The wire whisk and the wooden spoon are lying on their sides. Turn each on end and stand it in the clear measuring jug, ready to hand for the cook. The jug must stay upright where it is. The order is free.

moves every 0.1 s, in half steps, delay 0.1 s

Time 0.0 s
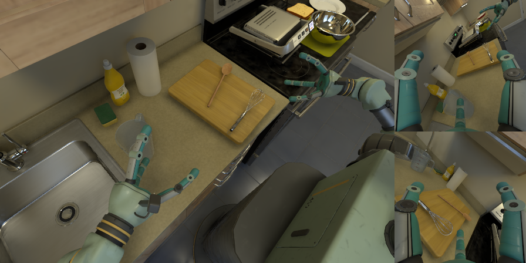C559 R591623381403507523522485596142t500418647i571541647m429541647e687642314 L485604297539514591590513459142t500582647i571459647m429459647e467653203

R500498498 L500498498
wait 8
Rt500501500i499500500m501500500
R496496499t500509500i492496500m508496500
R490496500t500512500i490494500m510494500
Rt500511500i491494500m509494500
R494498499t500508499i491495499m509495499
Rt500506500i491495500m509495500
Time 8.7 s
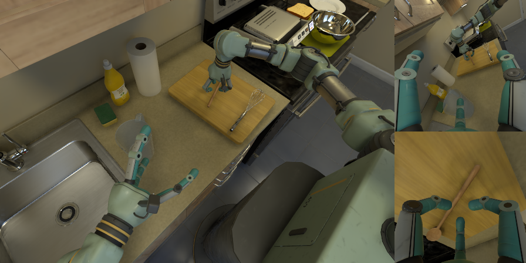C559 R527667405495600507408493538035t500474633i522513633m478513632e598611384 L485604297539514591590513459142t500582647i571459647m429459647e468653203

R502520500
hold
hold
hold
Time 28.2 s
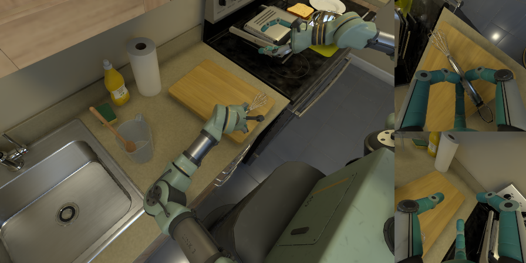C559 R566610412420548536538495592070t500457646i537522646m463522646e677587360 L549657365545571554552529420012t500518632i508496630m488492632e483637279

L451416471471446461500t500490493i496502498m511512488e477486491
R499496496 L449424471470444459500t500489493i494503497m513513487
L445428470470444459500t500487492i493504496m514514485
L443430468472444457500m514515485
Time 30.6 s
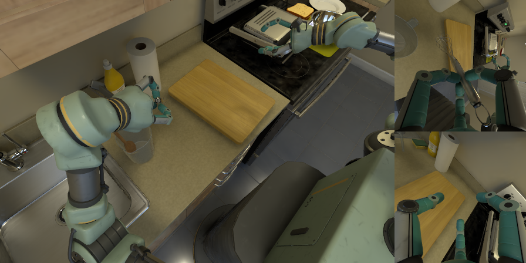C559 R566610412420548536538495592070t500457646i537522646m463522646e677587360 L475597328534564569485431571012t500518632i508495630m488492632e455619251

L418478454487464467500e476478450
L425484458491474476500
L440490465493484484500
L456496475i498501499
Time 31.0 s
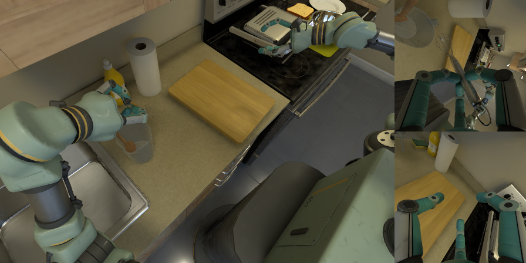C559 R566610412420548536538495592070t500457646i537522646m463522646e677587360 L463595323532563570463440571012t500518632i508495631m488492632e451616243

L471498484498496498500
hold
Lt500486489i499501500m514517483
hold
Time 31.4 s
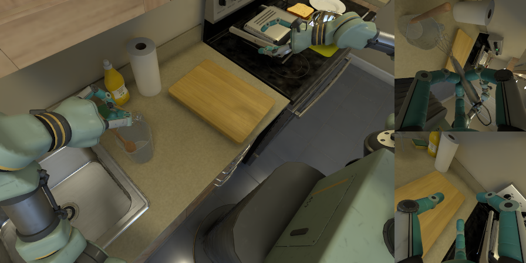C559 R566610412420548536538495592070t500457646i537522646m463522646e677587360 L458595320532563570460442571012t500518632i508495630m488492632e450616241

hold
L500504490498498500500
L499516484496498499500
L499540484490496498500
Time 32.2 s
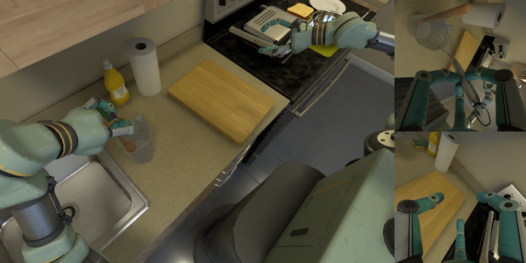C559 R566610412420548536538495592070t500457646i537522646m463522646e677587360 L458606319530568567456448573012t500518632i508495631m488492632e451623237

L502614500
L501606496
L501594496
L501572496
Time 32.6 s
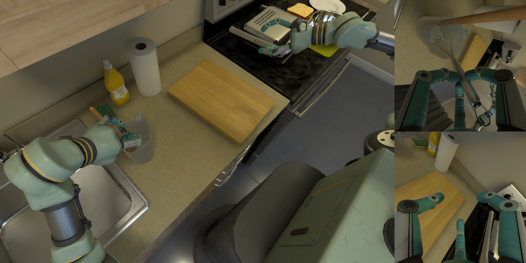C559 R566610412420548536538495592070t500457646i537522646m463522646e677587360 L458625320529570565455450574012t500518632i509495632m488492632e456635234

L501554496
L501536496
L500522498
L500510498
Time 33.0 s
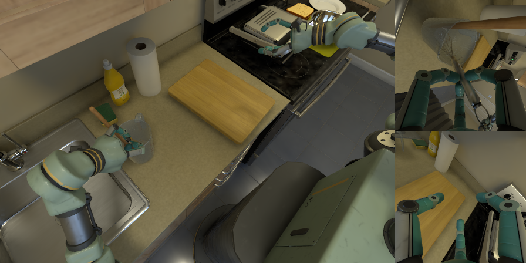C559 R566610412420548536538495592070t500457646i537522646m463522646e677587360 L458635320529570565455450574012t500518632i509495632m488492632e458640232

hold
hold
hold
Lt500490493m512510488
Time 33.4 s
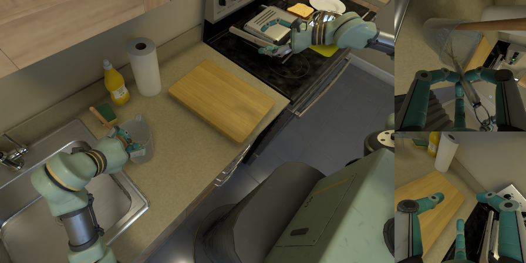C559 R566610412420548536538495592070t500457646i537522646m463522646e677587360 L458636320529570565455450574012t500518632i509495632m488492632e459640231

L499496494t500496498m504505497
Lt500501500i501500500m499500500
L499494494t500503500i502499500m498499500
L499494494t500504500i503498500m496499500
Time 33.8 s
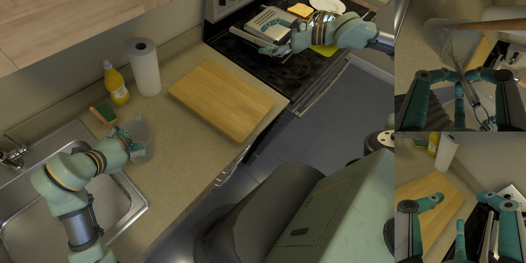C559 R566610412420548536538495592070t500457646i537522646m463522646e677587360 L458635320529570565455450574013t500518632i509495632m488491632e458640231

L499492494t500504500i504497500m496498500
L496486489t500511501i514492500m489495500
L494476480t500513505i520488507m483491506
L485456464t500518513i519488512m483491512e484478489
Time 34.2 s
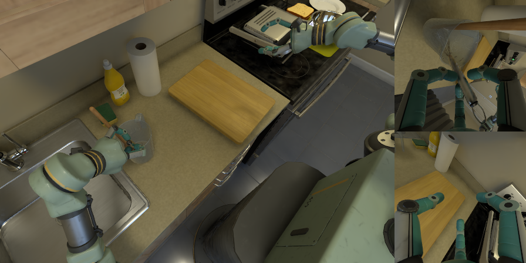C559 R566610412420548536538495592070t500457646i537522646m463522646e677587360 L458634319529570565455450574032t500527633i518490632m480487633e458639231

L480438449i513492511
L471420435i509495507m492496507
L465412421t500502502
L457416401t500502501
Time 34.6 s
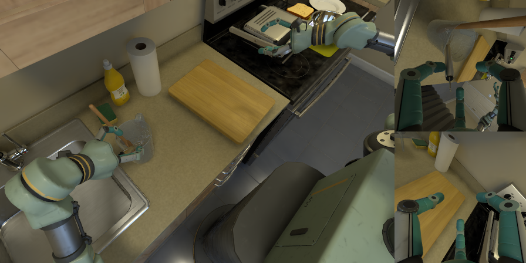C559 R566610412420548536538495592070t500457646i537522646m463522646e677587360 L454625311529570565455450574068t500542645i536479645m464479645e453632226

L449432383t500501500
L445452372e485458405
L444468374e495470405
L451480390
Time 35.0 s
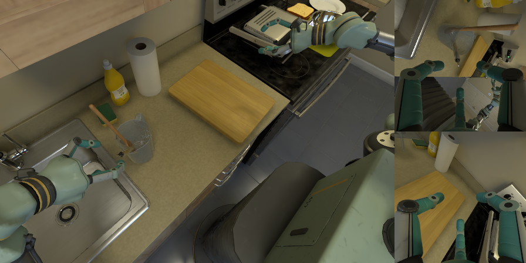C559 R566610412420548536538495592070t500457646i537522646m463522646e677587360 L446614293529570565455450574071t500543646i538479646m463478646e450625211

L461486410
L472488437
L484490458
R502498498 L493492476
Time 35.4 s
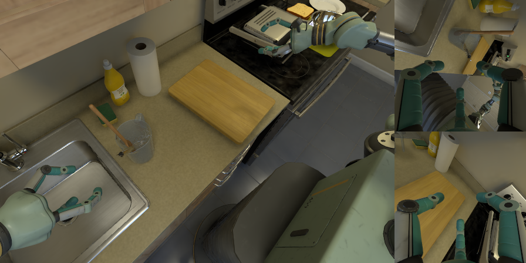C559 R566610412420548536538494592070t500457646i537522646m463522646e677587360 L439612279529570565455450574070t500543646i538479646m463478646e450621200

hold
hold
L500498498
hold
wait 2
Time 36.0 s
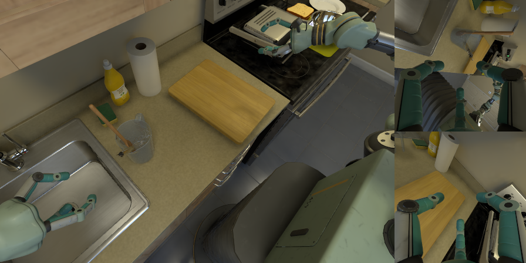C559 R566610412420548536538494592070t500457646i537522646m463522646e677587360 L439611277529570565455450574070t500543646i538479646m463478646e450620199

hold
hold
hold
hold
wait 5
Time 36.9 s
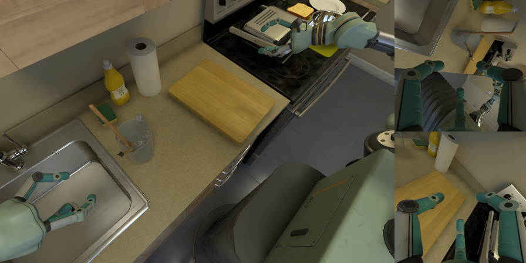C559 R566610412420548536538494592070t500457646i537522646m463522646e677587360 L439611277529570565455450574070t500543646i538479646m463478646e450620199

hold
hold
hold
hold
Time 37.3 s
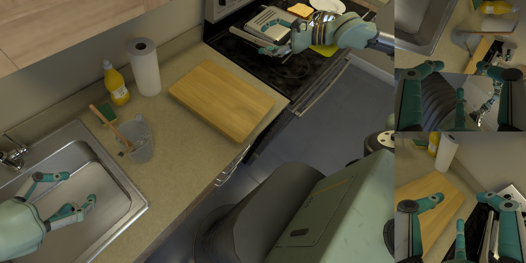C559 R566610412420548536538494592070t500457646i537522646m463522646e677587360 L439611277529570565455450574070t500543646i538479646m463478646e450620199

done
